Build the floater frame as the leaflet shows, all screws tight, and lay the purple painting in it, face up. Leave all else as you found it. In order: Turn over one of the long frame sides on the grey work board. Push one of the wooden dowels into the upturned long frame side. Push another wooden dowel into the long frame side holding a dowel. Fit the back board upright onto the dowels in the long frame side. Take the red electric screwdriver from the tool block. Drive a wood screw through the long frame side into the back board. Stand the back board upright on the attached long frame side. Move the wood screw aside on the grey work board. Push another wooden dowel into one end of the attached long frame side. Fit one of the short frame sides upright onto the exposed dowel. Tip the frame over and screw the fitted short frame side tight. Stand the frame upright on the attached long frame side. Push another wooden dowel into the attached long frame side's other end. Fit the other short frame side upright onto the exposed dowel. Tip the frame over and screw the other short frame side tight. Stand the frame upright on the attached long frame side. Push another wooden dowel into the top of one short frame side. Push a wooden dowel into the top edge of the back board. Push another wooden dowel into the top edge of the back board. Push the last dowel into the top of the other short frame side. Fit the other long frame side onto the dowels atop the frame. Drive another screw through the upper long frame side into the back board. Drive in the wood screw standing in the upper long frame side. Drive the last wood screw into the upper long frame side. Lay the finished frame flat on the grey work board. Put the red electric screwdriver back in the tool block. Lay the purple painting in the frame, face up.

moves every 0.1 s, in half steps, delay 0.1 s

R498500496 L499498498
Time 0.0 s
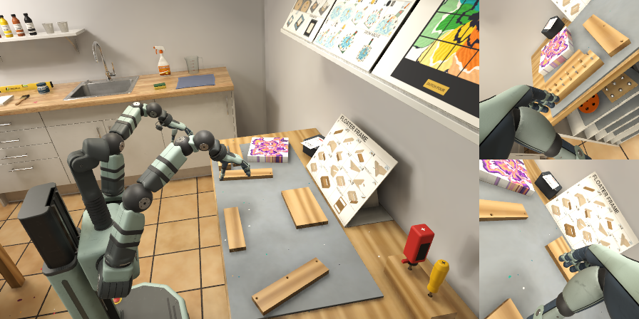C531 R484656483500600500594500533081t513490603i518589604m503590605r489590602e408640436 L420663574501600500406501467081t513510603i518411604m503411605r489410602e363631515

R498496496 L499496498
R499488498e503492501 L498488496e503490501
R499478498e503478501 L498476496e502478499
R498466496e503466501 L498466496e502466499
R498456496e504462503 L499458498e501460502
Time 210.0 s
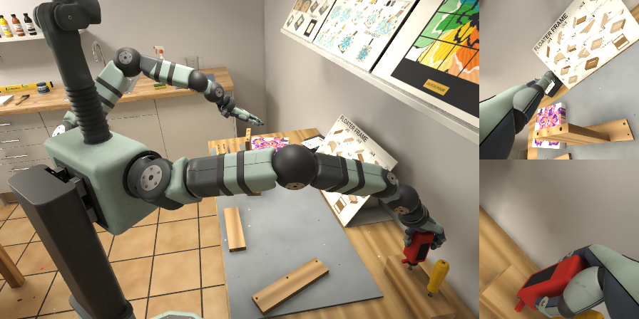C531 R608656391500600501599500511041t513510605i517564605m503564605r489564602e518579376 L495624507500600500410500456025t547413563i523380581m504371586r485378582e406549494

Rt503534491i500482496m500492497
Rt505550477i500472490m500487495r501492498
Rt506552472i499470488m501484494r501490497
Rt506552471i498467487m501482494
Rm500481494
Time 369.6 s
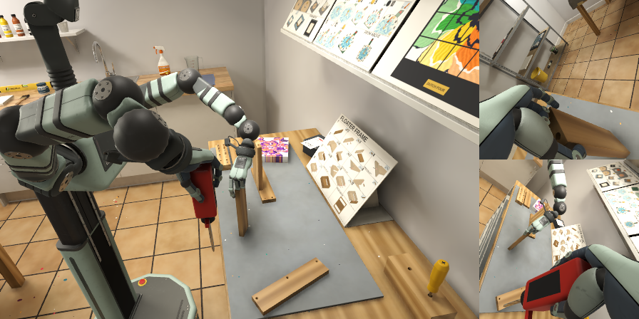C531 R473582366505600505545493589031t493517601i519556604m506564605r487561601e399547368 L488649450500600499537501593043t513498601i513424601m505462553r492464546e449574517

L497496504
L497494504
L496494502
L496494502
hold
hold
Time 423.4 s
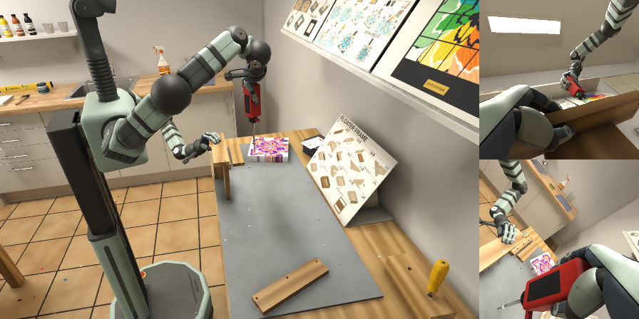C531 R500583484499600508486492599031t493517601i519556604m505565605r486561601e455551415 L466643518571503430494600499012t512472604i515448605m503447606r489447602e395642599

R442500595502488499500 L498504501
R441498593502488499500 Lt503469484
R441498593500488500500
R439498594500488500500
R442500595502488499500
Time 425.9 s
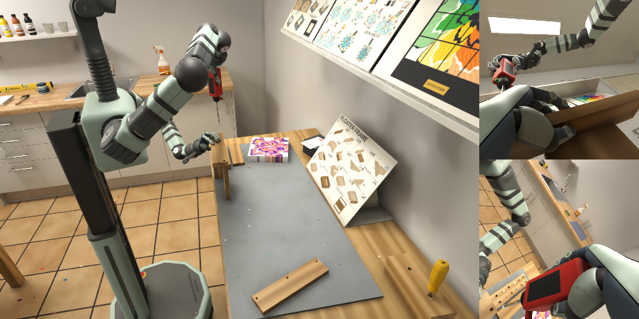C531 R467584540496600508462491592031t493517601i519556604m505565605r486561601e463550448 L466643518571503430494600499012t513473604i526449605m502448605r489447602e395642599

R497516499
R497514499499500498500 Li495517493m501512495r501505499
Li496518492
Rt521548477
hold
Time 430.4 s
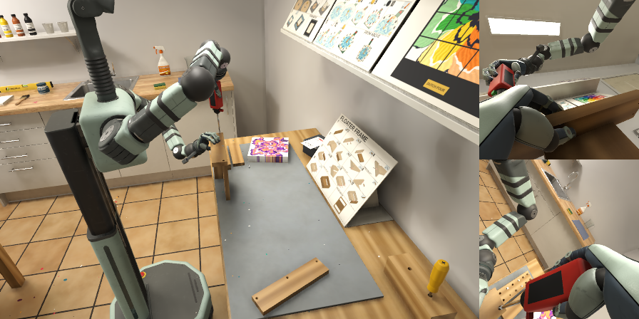C531 R466597540498600509461491592030t490517600i519555604m505564605r488562602e467556446 L465642518571503430495600499012t512473604i516449605m502448605r489448602e395642599

R503536496
hold
hold
R503536496
hold
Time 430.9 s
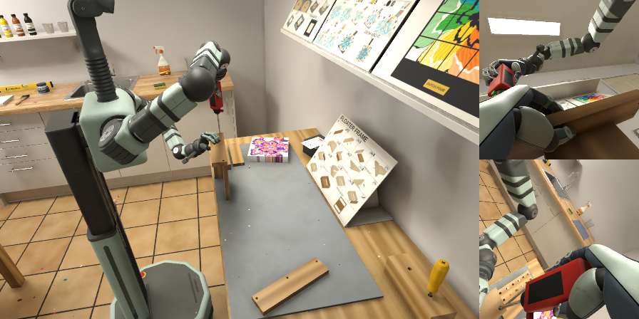C531 R466598540498600509461491592030t490517599i519555604m505564605r488562602e467556446 L465642518571503430495600499012t512473604i516449605m502448605r489448602e395642599

hold
R503536496
hold
hold
R502536495
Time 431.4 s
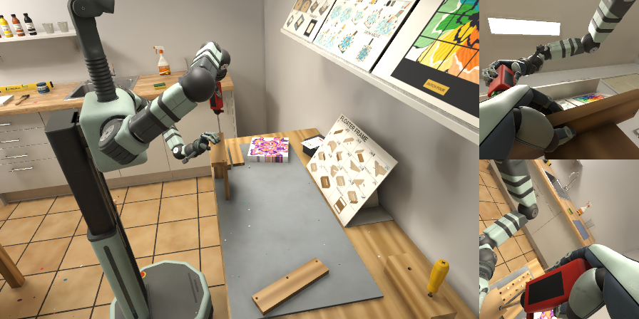C531 R466598540499600509461491592030t489517599i519554604m505564605r488562602e468556446 L465642518571503430495600499012t512473604i516449605m503448605r489448602e395642599

hold
hold
R503536496
hold
hold
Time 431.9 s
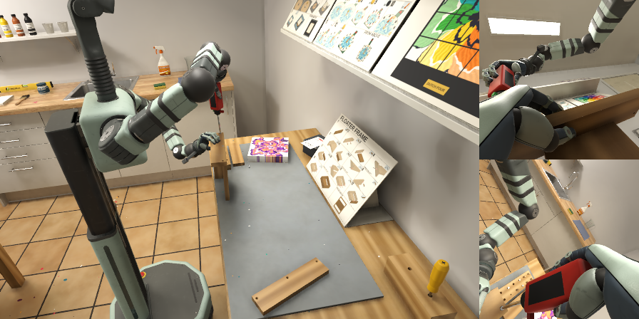C531 R466599540499600509461491592029t489518599i519554604m506564605r488562602e468557446 L465642518571503430495600499012t512473604i516449605m503448605r489448602e395642599

R503536496
R503536494
Rt531548478i498479490r502492499
R501536493
hold
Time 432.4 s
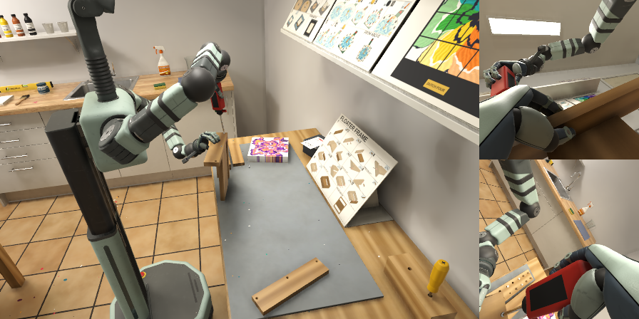C531 R466599541501600510460492591026t484518597i518550603m506562604r488562601e468557446 L465642519571503430495600499012t511473604i516449605m503449605r489448602e394642599

hold
hold
hold
R501536493
hold
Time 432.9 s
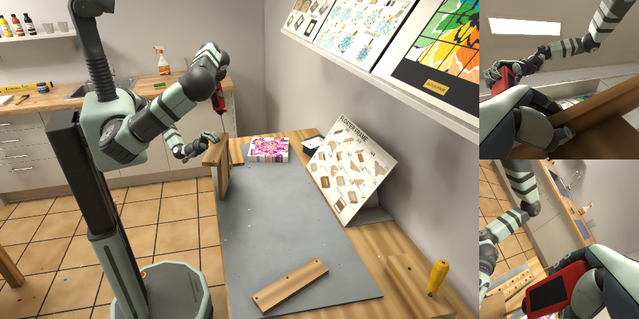C531 R466600541502600509459492591026t483517596i519549603m506561604r488562602e467556446 L465642519571503430495600499012t511473604i516449605m503449605r489448602e394642599

R500536491
R500538491
hold
hold
hold
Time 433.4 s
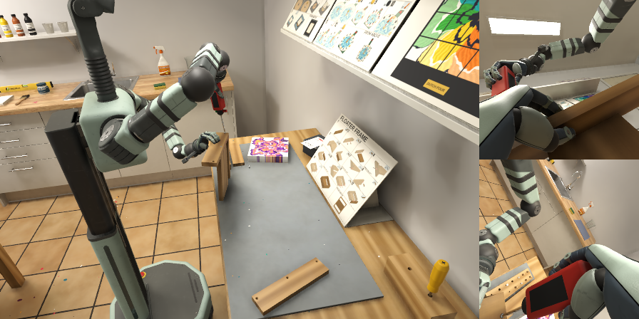C531 R466600540502599510459492591026t483517596i519549603m506561604r488562602e467556446 L465642519571503430495600499012t511473604i516449605m503449605r489448602e394642599

hold
hold
hold
hold
hold
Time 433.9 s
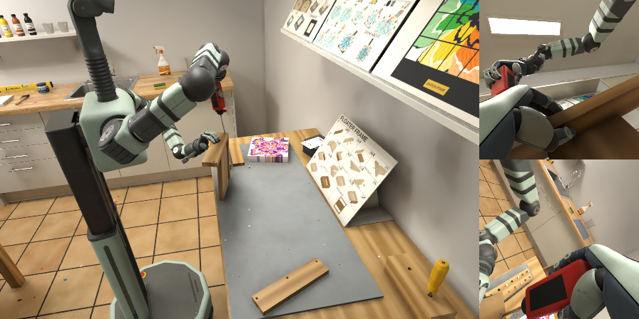C531 R466599541502599510460492591026t484517597i519550603m505561604r488561602e467556446 L465642519571503430495600499012t511473604i516449605m503449605r489448602e395642599

hold
hold
R501536493
R501532493
R501524493
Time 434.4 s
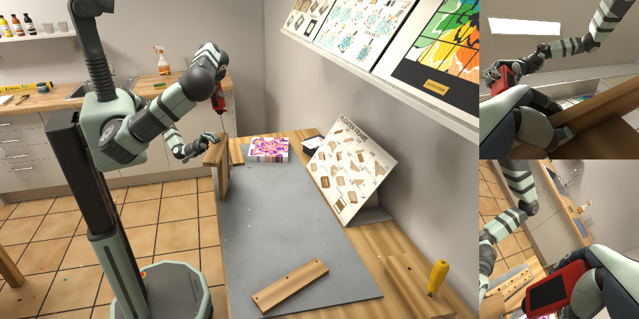C531 R466599540502600510461492592026t484517597i519550603m505561604r487561602e467556446 L465642519571503430495600499012t511473604i516449605m503449605r489448602e395642599

R499514494
R497498495497500511500
R495482496
R494472497
R494470497
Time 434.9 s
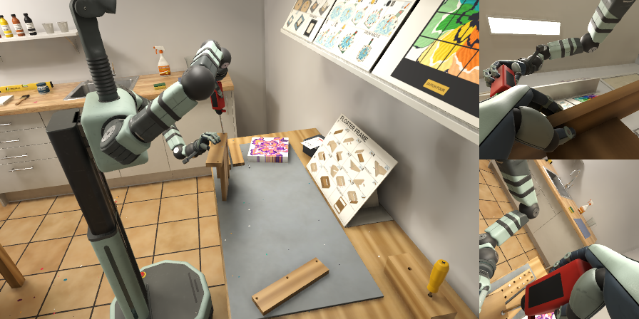C531 R467597540498600508461492592029t488516599i520552604m505563605r488561602e467555446 L466642518571503430495600499012t511473604i516449605m503449605r489448602e395642599

R495478498t527549477i497477488r502492498
hold
Lt506467483i501519491r500505498
Rt526549477
hold
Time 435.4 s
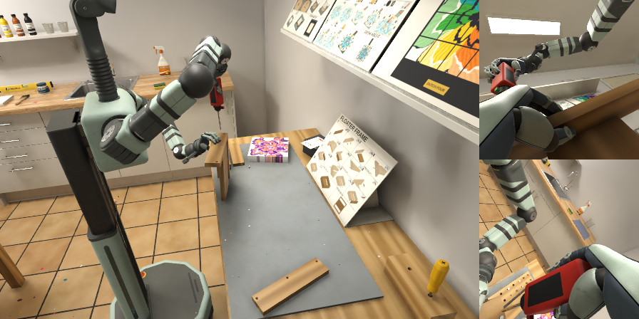C531 R466594540497600508462492592029t489516599i519553604m505563605r487561602e466554446 L466642518571503430495600499012t511473604i514449605m503449605r489448602e395642599

Li503521490m501510495
R499498498t525549478
R504496498501500502500 L496500500
R511494499504500503500 L493500499499500498500i501519491r501504499
R515494499505500504500 L490500499
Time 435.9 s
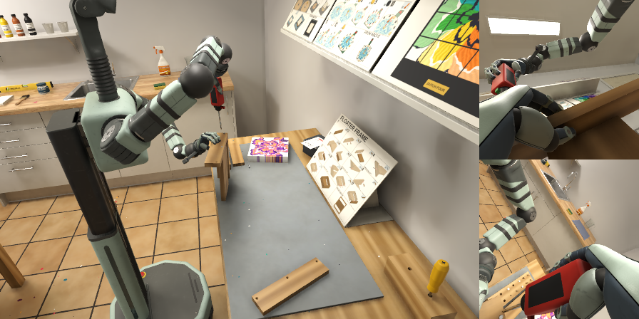C531 R467594540496600508462491592028t487517598i519552604m505563605r487561602e466554447 L466642518571503430495600500012t512474604i516449605m503449605r488448602e395642599

R512494498 L492498498500500496500
R505496497501500502500 L493498499
Rt525548479 L490498499i503520491r501505498
L490498499499500498500
L493498499
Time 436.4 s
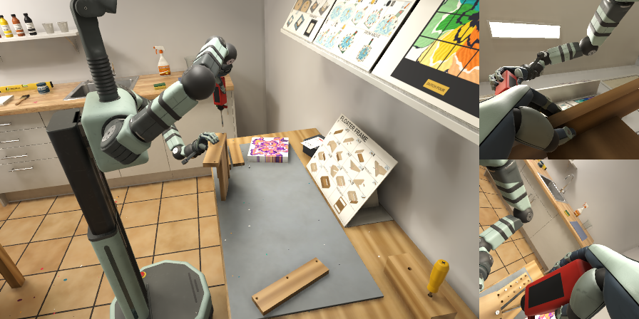C531 R470593540493599510462489592028t487517598i519552604m505562605r487561602e466555446 L464643518571502430497600500012t511474604i514450604m503449605r489449602e394642599

L495498498499500498500
hold
hold
hold
Rt524548480i498478489r503492498
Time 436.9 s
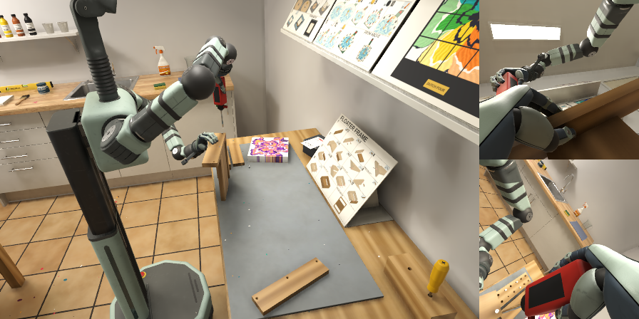C531 R470593540494599510462489592028t487517598i519552604m505562605r487561602e466555446 L463643518571501430499600499012t511474604i514450604m503449605r489449602e394642599

hold
R496496497
Lm500509496r500504499
hold
hold
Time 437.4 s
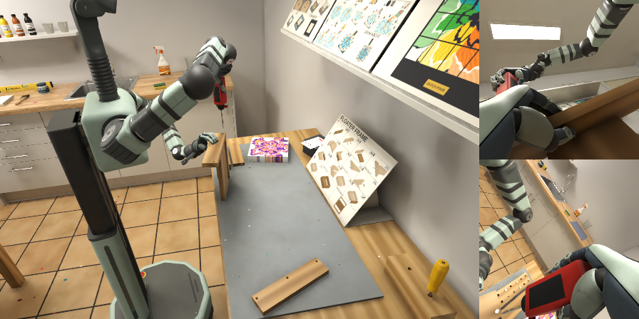C531 R470593540494599510462489592027t485517597i518551604m505562605r487561602e466555446 L463643518571501430499600499012t511474604i514450604m502449605r489449602e394642599

Lt506467483m501508497
hold
hold
hold
hold
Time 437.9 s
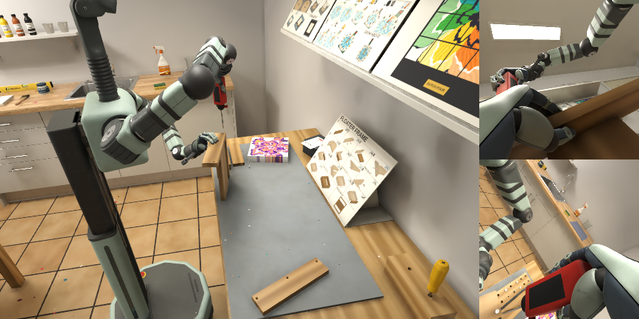C531 R470593540494599510462489592027t485517597i518551604m505562605r487561602e466555446 L463643518571501430499600499012t511474604i514450604m502449605r488449602e394642599

hold
hold
hold
hold
hold
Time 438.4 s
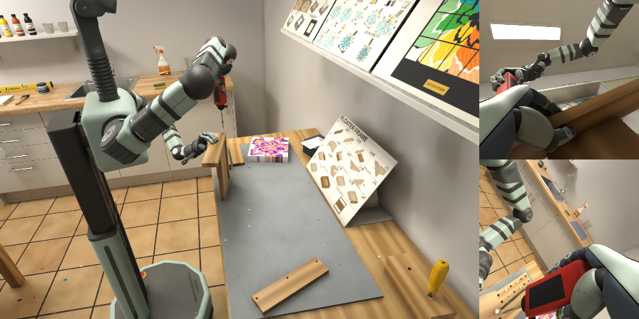C531 R470593540494599510462489592027t485517597i518551604m505562605r487561602e466555446 L463643518571501430499600499012t511474604i514450604m502449605r488449602e394642599

hold
hold
hold
hold
Rt524547481m499482493
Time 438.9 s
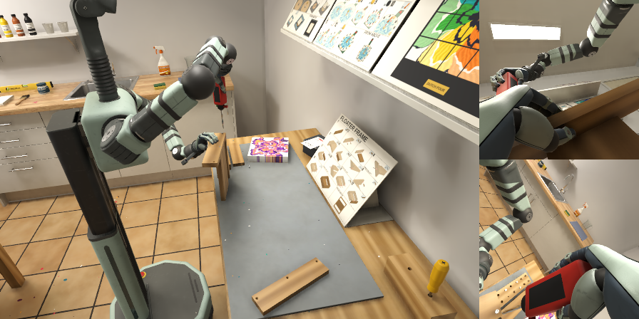C531 R470593540494599510462489592027t485517597i518551604m505562605r487561602e466555446 L463643518571501430499600499012t511474604i514450604m502449605r488449602e394642599

hold
hold
hold
hold
hold
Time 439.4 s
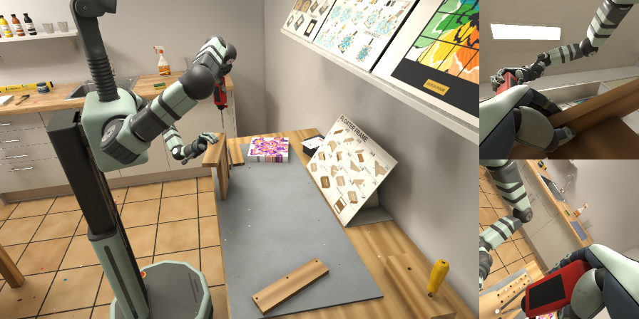C531 R470593540494599510462489592027t485517597i518551603m506562605r488562602e466555446 L463643518571501430499600499012t511474604i514450604m502449605r488449602e394642599

hold
hold
hold
hold
hold
R493504490503500501500
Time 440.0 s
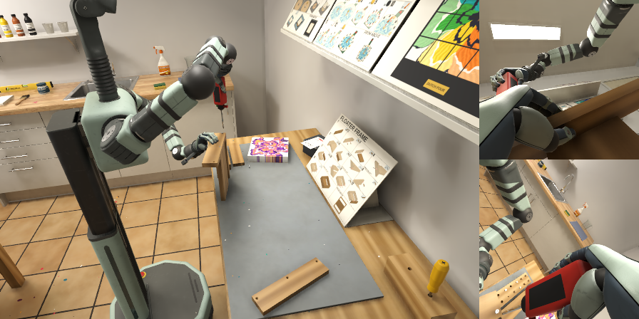C531 R470593540494599510462489592027t485517597i518551603m506562605r488562602e466555446 L463643518571501430499600499012t511474604i514450604m502449605r488449602e394642599

R490512485
R490518481504500503500
R491516482
hold
R495500496
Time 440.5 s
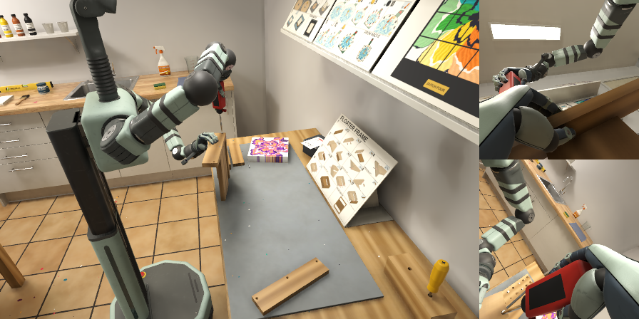C531 R468597537492599512462486592027t485517597i518551603m506562605r488562602e468558442 L463643518571501430499600499012t511474604i514450604m502449605r488449602e394642599

hold
hold
hold
R496498497
R496502497
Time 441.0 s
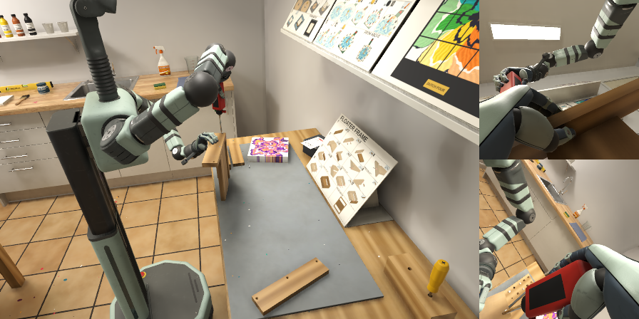C531 R468597537492599512462486592027t485517597i518551603m506562605r488562602e468558441 L463643518571501430499600499012t511474604i514450604m502449605r488449602e394642599

R497504499
R499504498
R499504498 Lt505466483r501505498
R496504497
R496504497502500499500
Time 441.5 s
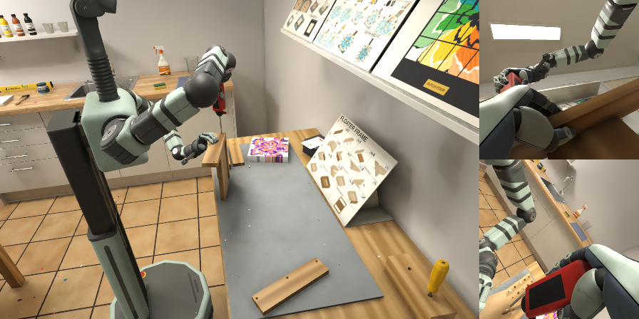C531 R468599537492599512462486592027t485517597i518551603m506562605r488562602e469559441 L463643518571501430499600499012t511474604i514450604m502449605r488449602e394642599

R496496497500500500500
R498496496500500500500
hold
hold
hold
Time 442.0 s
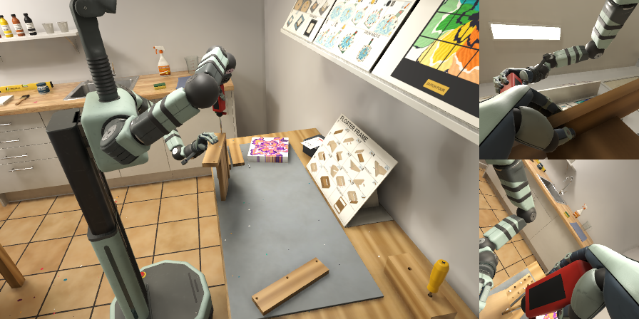C531 R468599537492599512462486592027t485517597i518551603m506562605r488561602e469559441 L463643518571501430499600499012t511474604i514450604m502449605r488449602e394642599

hold
hold
R497492499
R497488499
R496484497
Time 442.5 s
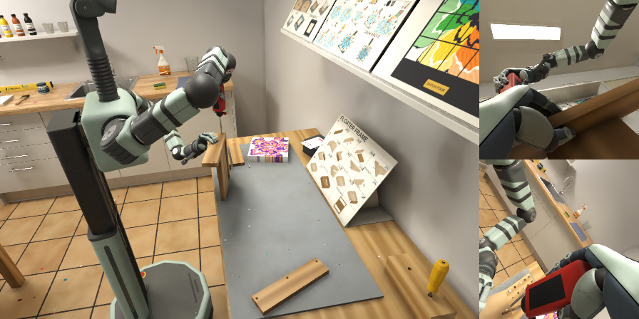C531 R468599537492599512462486592027t485517597i518551603m506562605r488561602e469559441 L463643518571501430499600499012t511474604i514450604m502449605r488449602e394642599

R496482500
R497486506
R499494510
R499500512
R499500507
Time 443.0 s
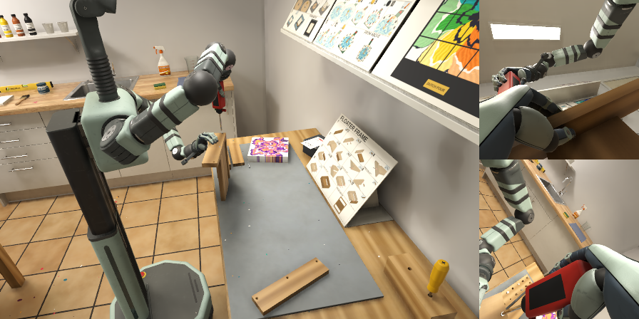C531 R468596538492599512462486592027t485517597i518551603m506562605r488562602e468557443 L463643518571501430499600499012t510474604i514450604m502449605r488449602e394642599

R497498504
hold
hold
hold
R498498496501500497500
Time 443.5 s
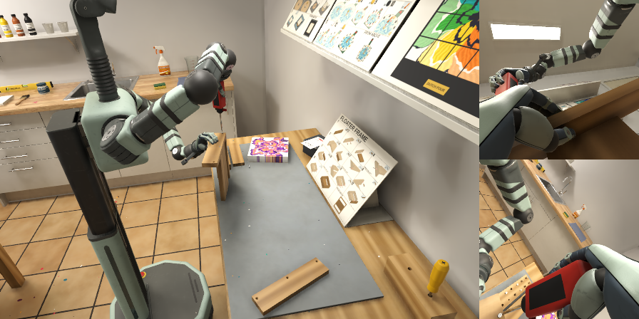C531 R468597540492599512462486592027t485517597i518551603m506562605r488562602e468557444 L463643518571501430499600499012t510474604i514450604m502449605r488449602e394642599

R497500495
R497502495
R496502497
R496502497
R496504497
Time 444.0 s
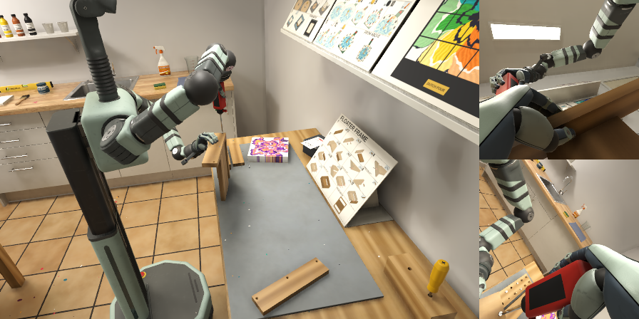C531 R469598540493599512462486591027t485517597i518551603m506562605r488561602e468558444 L463643518571501430499600499012t511474604i514450604m502449605r488449602e394642599

R498504496
R496496497
hold
hold
hold
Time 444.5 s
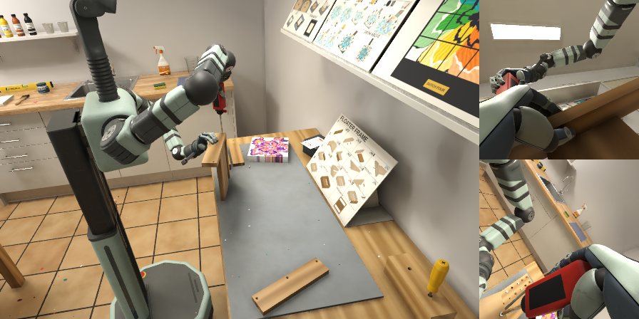C531 R468598539493599512462486592027t484517597i518551603m506562605r488561602e468558444 L463643518571501430499600499012t510474604i514450604m502449605r488449602e394642599

hold
hold
hold
hold
hold
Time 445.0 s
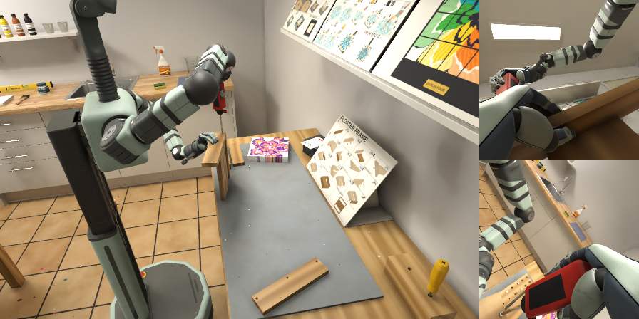C531 R468598539493599512462486592027t484517597i518551603m506562605r488561602e468558444 L463643518571501430499600499012t510474604i514450604m502449605r488449602e394642599

hold
R499488498
R499478498
R497470499
R496468502502504499500
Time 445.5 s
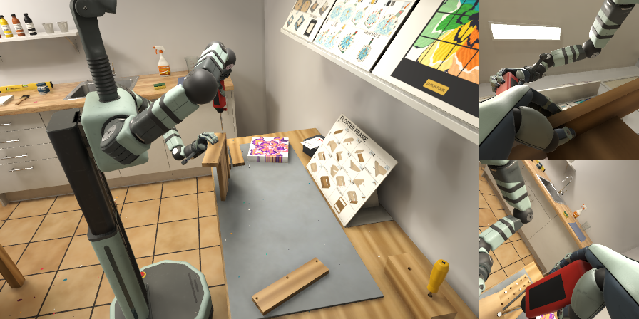C531 R469596540493599512462486592027t484517597i518551603m506562605r488561602e468557444 L463643518571501430499600499012t510474604i514450604m502449605r488449602e394642599

R495474521502514499500
R498486542500528500500
R498498556500536500500i498480489m498482493r502493499
R496504556500538500500
R496514548502538499500
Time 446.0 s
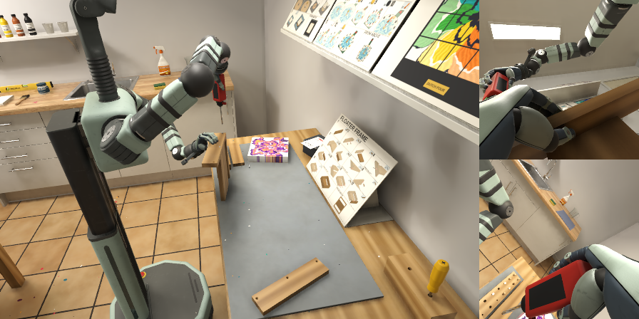C531 R469592549495599514482486597026t485517597i520550603m506562605r488562602e466554449 L463643518571501430499600499012t510474604i514450604m502449605r488449602e394642599

R497524536502540499500i496483492m498481493r502492499
R497536520502540499500
R496546509502540499500e507514517
R496556502500538500500i499478489
R497560499500538500500
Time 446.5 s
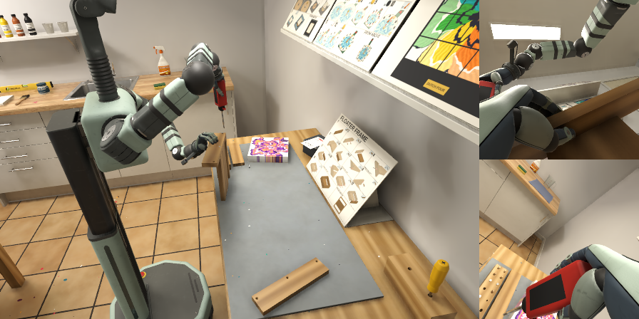C531 R469602557500599515517485597027t484517597i516552604m505562605r487562602e466555456 L463643518571501430499600499012t510474604i514450604m502449605r488449602e394642599

R498562496499538498500
R496562497501540497500i498481490r503491498
R495562498502540499500
R496560497500538500500
R498550496500532500500i500478488m499482493e497516540
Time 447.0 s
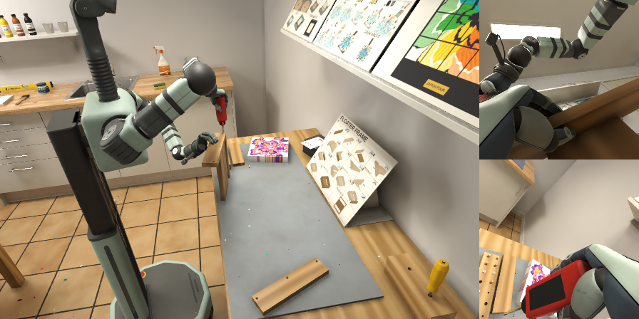C531 R469619557506599514550485585027t484517597i516551604m505561605r487561602e466557462 L463643518571501430499600499012t510474604i514450604m502449605r489449602e394642599

R498536496499524498500
R498518496
R498504496500504500500i498481490
hold
Ri497482491
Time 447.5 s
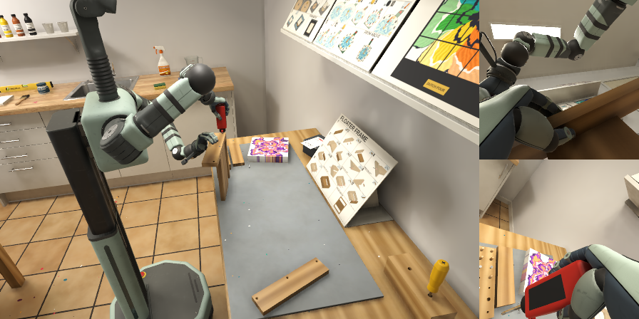C531 R469626557507599513562485577026t485517597i520550603m505562605r488561602e465560469 L463643519571501430499600499012t510474604i514450604m502449605r489449602e394642599

hold
Ri496484492
Ri494489495m498481492
R498496496
Rt525547481i497484492
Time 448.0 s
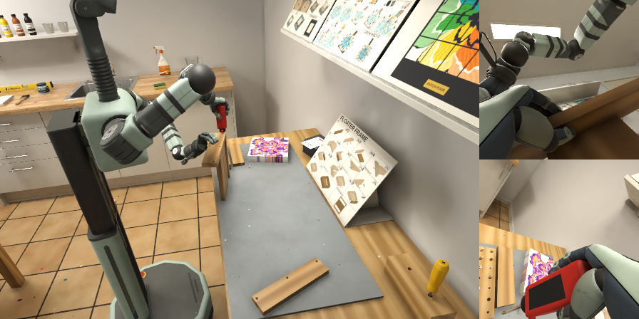C531 R469626557507599513562485577026t485517597i520550603m505562605r488561602e465560469 L463643519571501430499600499012t510474604i514450604m502449605r489449602e394642599

hold
hold
R498496492i493489495
R498496488498498501500i493491496
R496496484496498502500i493489495
